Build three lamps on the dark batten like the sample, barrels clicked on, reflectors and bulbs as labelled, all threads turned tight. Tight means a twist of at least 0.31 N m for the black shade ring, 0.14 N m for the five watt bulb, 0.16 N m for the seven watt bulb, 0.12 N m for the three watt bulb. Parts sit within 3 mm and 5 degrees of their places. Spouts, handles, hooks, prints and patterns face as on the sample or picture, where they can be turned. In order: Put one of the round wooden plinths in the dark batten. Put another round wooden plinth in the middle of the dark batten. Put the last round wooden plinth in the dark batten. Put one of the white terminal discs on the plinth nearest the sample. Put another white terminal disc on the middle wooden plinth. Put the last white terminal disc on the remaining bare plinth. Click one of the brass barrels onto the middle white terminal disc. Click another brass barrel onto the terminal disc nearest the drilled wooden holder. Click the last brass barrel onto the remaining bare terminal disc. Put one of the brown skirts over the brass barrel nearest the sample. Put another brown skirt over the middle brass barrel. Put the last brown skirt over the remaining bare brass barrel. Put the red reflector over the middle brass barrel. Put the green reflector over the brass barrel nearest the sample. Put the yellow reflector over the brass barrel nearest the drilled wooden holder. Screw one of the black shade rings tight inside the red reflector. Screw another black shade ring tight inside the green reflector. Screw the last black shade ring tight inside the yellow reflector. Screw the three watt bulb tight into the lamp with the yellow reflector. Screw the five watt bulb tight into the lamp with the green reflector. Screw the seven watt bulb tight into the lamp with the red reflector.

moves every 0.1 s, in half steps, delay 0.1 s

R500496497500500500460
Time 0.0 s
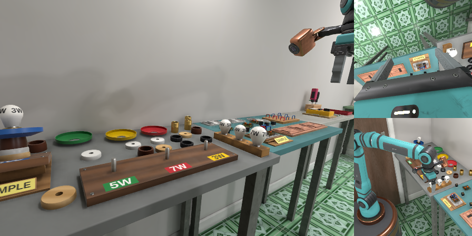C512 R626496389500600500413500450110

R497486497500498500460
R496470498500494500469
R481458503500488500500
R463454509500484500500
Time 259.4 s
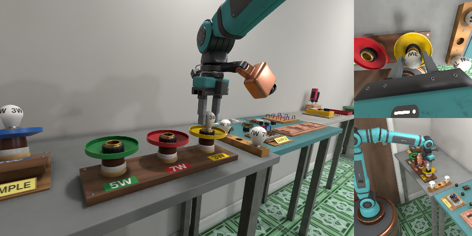C512 R525530380500600500560500580048

R500498500500366500500
R500498500500366500500
R501498499501366499500
R500498497503366500500
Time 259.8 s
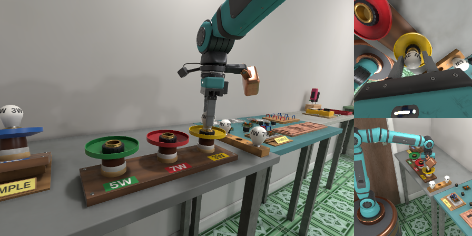C512 R525530380500600499492501600048

R500498497501366501500
R500498497500366500500
R500498500500368500500
R500498500500368500500
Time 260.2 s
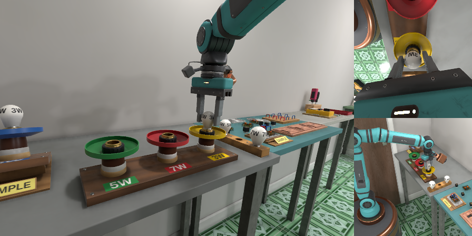C512 R525530380501600500416501554048

R500496500500368500500
R500496497500366500500
R500498497500366500500
R500498497499366501500
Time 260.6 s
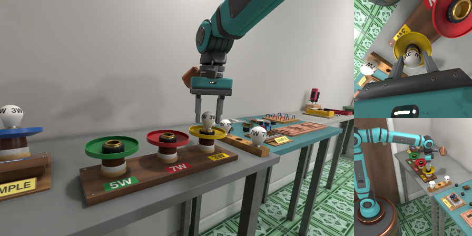C512 R524530380501600500401501486048

R501498499499368501500
R501498499499368501500
R501498499500368500500
R500498497500366500500
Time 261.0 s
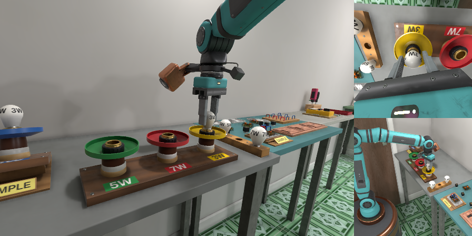C512 R525530380501600500451501413048

R499498499500366500500
R500498497497366500500
R501498499497368500500
R501498499497368500500
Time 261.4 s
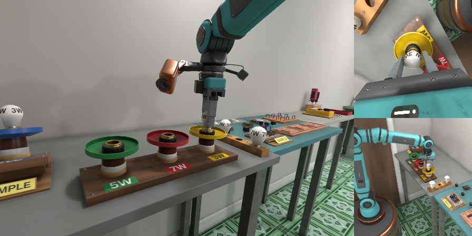C512 R525530380501600500530500405048

R500496500500368500500
R500496500500366500500
R501498499500366500500
R501498499499366499500
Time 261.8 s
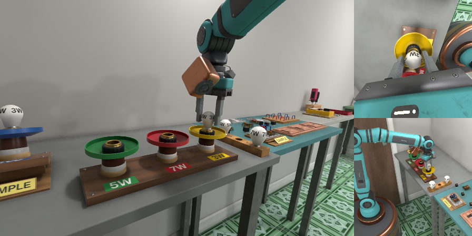C512 R525530380500600501590500457048

R500498497499382499500
R499498499499414499500
R500498497500450500486
R501498499501478499500
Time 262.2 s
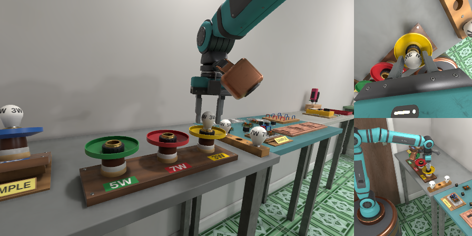C512 R525530380500600500599500514040

hold
hold
hold
hold
R500498497500546500500
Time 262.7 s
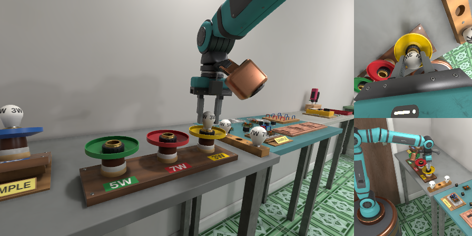C512 R525530380500600500599500517039

R500498497500590500500
R500498497500626500500
R500498497500632500500
R499498499500634500500
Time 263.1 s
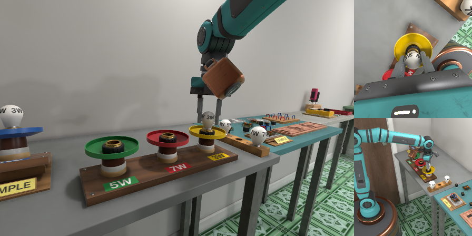C512 R525530380500600500590500456039

R499498499500634500500
R499498499500634500500
R499498499500632500500
R499498499500632500500
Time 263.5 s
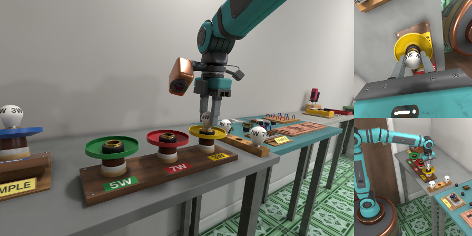C512 R525531380500600500529500404039

R497498500500632500500
R497498500500634500500
R497498500501634501500
R499498501501634501500
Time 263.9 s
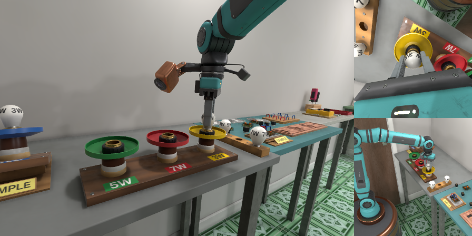C512 R525531380501600500450500413039

R499498501503634500500
R500498497500496500500
hold
R502498496
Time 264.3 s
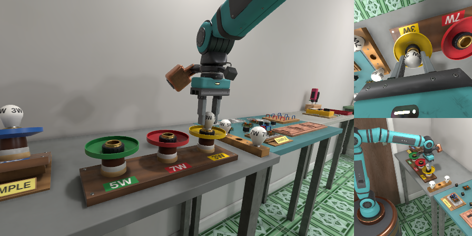C512 R525531380500600500426500433039

hold
hold
R502498496500534500500
R502498496500566500500
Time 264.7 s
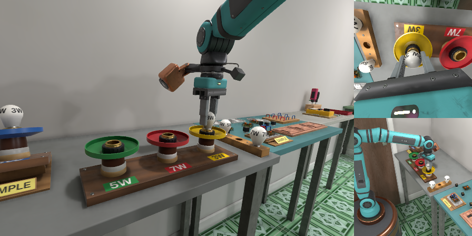C512 R525531380500600500433500426039

R502498496500574500500
R502498496500556500500
R502498496500530500500
hold
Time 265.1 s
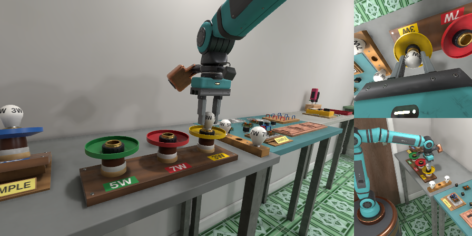C512 R525531380500600500413500451040

hold
R501498499500506500500
hold
R501498499500506500515
hold
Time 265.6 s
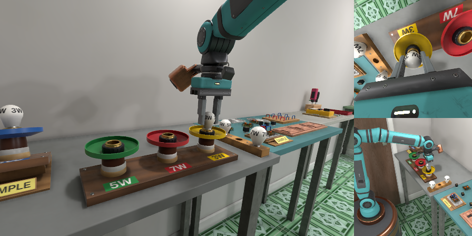C512 R525531380500600500411500454043

hold
hold
R499494499
R499480499
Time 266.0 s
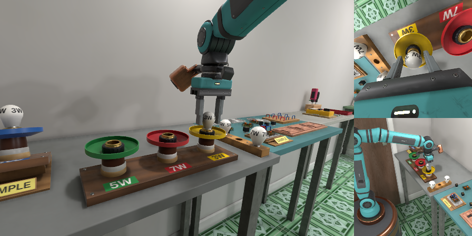C512 R525531380500600500410500456054

R500460497
R501434499500494500500
R504416502500486500504
R512414516500474500500
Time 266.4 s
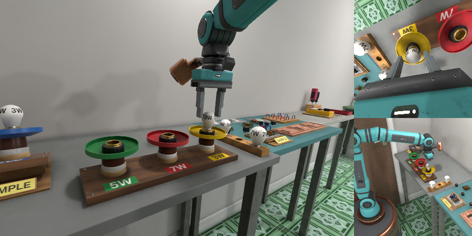C512 R525521380500600500412500453058

R524428532500464500500
R537462553500458500500
R545492567500456500500
R550514573500454500500
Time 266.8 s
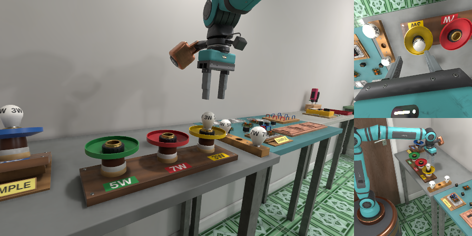C512 R530513388500600500425500434058

R550522573500454500500
R552524572500454500500
R550524573501456499500
R550524573501456499500
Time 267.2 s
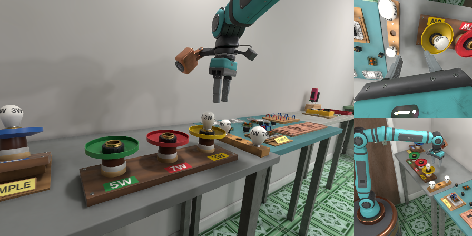C512 R539517401500600500446500416058

R549526572501454499500
R548530570500454500500
R545538565500456500500
R533544546500464500500
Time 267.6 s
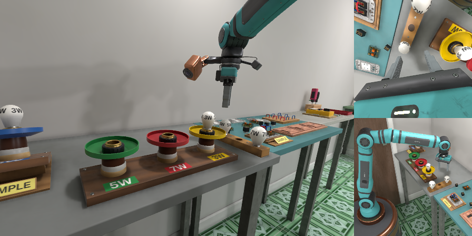C512 R548523414500600500472500404058

R520544525500472500500
R507530507
hold
hold
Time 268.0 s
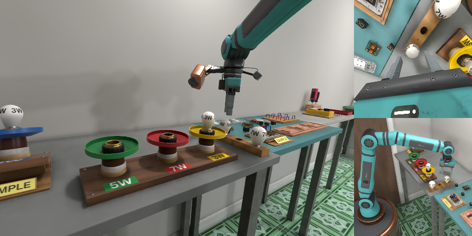C512 R550529418500600499484499401058

R500496497501500499500
hold
hold
R494518503500496500500
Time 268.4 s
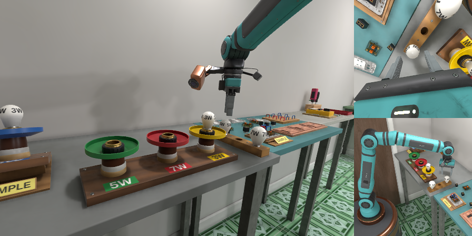C512 R550529418500600500484500401058

R490540504500494500500
R490564504
R494570500
R499560499
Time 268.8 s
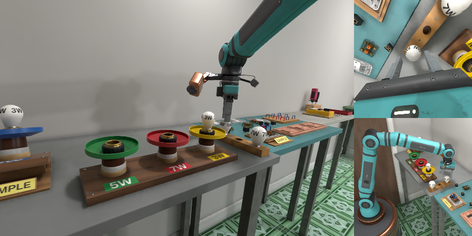C512 R549539418500600500487500401058

R500542497
R500522497
R500506497501500501481
hold
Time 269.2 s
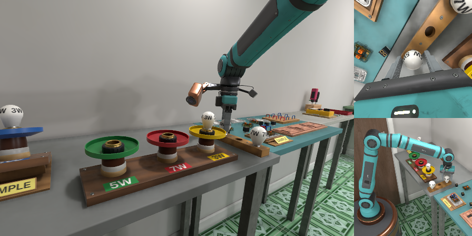C512 R549545418500600500487500401050

hold
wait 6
R499494499
R499490499
R500474497
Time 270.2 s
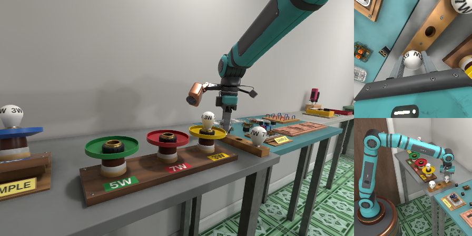C512 R549544419500600500487500401044

R500456497500496500500
R499424496500482500500
R493398493500464500500
R478386479500448500500
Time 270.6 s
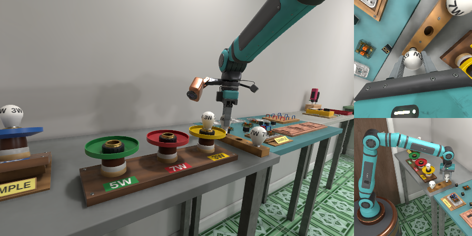C512 R549536418500600500492500400044

R459392461501438499500
R435422437501432499500
R418454421499430499500
R407478409497430500500
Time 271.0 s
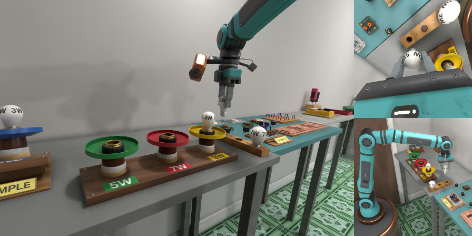C512 R541519411500600501530501405044

R404490406497430500500
R403494405500432500500
R403496405500432500500
R401498406499430501500
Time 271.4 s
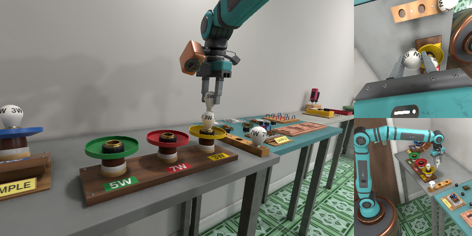C512 R525517395501600501567500426044

R401496406499430501500
R401498406499430501500
R401496406499430501500
R401496406499430501500
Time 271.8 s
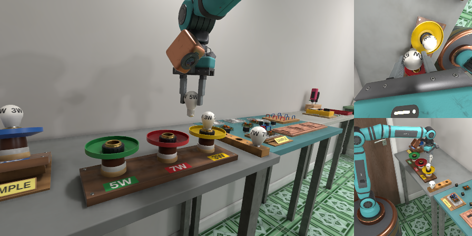C512 R507517379501600501592500460044

R403496407499430501500
R404496406499430501500
R404498406499430501500
R401496406500430500500
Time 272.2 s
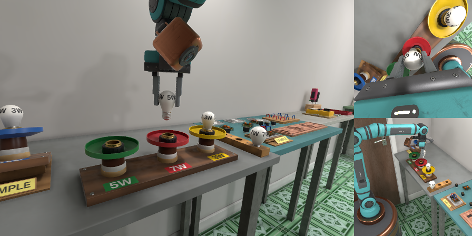C512 R492517365501600500600499497044

R403496407500432500500
R411502413499436501500
R424510425499442501500
R447524448499456501500
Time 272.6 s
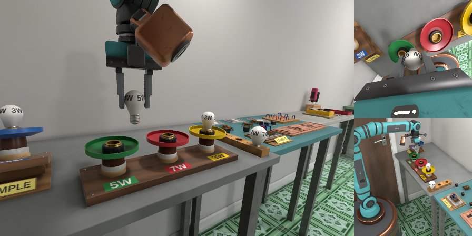C512 R474517347501600501591499542044

R470534470499468501500
R488530487
hold
hold
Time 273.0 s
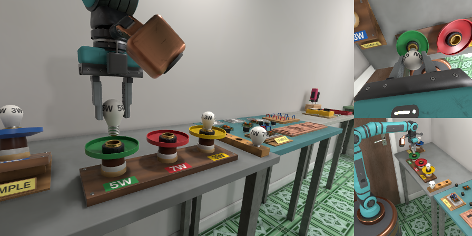C512 R468522342500600500581500558044

hold
hold
hold
R503498500
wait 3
R503504500501498499500
R501512501
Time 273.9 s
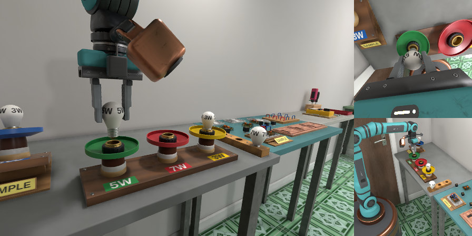C512 R468523342500600500581500558044

R501520501
R503522500
R501520499
R501516499501508501500
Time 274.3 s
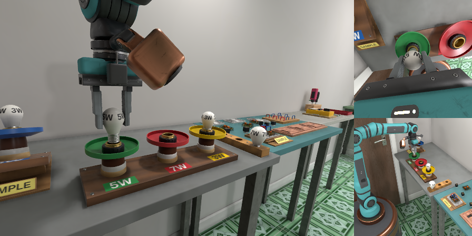C512 R468526342501600500581499559044

R501514499500546500500
R503508500500588500500
R503500500500620500500
R503500500500630500500
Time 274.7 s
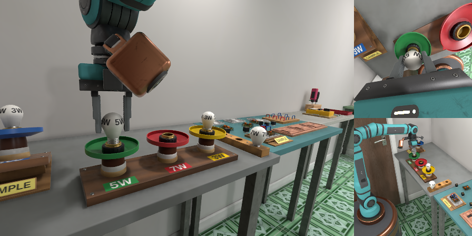C512 R468528342500600500598500520044

R503500500500634500500
R503500500500634500500
R501500499500634500500
R501498499501632501500
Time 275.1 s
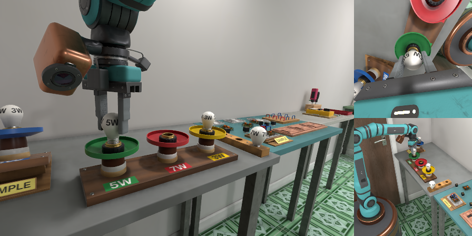C512 R468528342500600500587500451044

R501498499501632501500
R503498500501632501500
R501498501501632501500
R501498501501632501500
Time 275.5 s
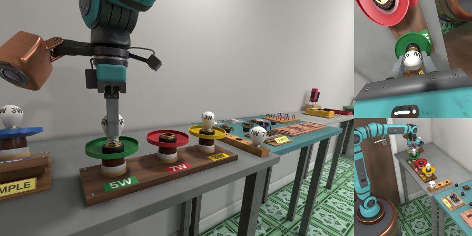C512 R468529342500600500515500401044

R501498501503630500500
R501498501503610500500
R501498501503580500500
R501498501503556500500
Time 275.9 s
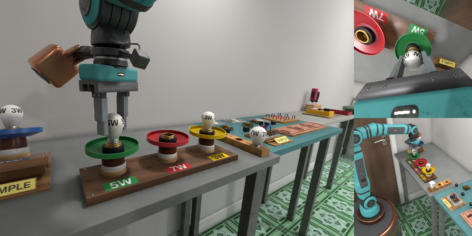C512 R468529342500600500453500412044

R501498501503546500500
R501498501503544500500
R501498501503544500500
R501498501503544500500
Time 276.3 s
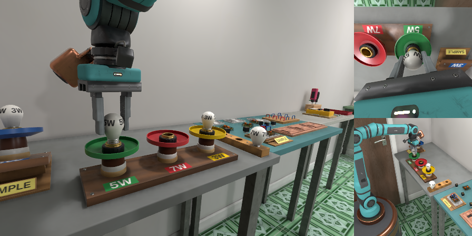C512 R468529342500600500427500432044

R501498501501544499500
R501498501501544499500
R501498501501544499500
R501498501501544499500
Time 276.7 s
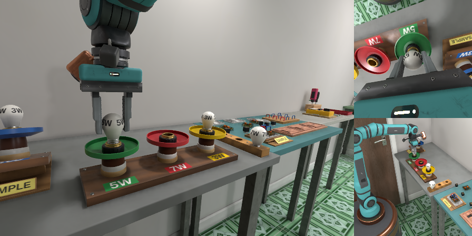C512 R468529342500600500411500454044

R501498501501544499500
R501498501501544499500
R501498501501544499500
R501498501501544499500
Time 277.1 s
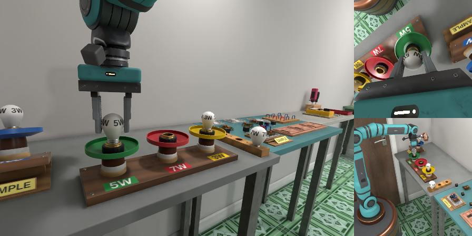C512 R468529342500600500402500480044

R501498501501544499500
R501498501501544499500
R501498501501544499500
R503498500501544499500
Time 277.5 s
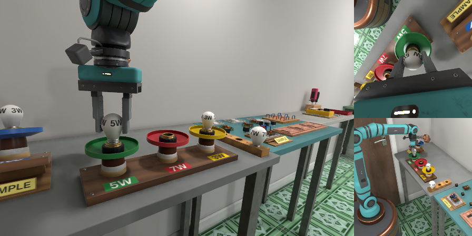C512 R468529342500600500400500507044

R503498500501556499500
R503498500501582499500
R503498500501610499500
R503498500501628499500
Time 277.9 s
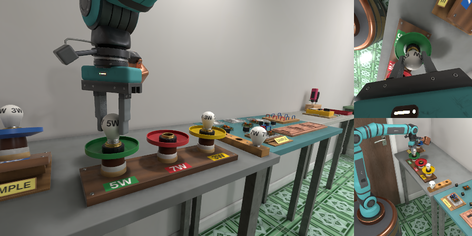C512 R468529342500600500414500551044

R503498500500630500500
R503498500500606500500
R503498500500576500500
R503498500500554500500
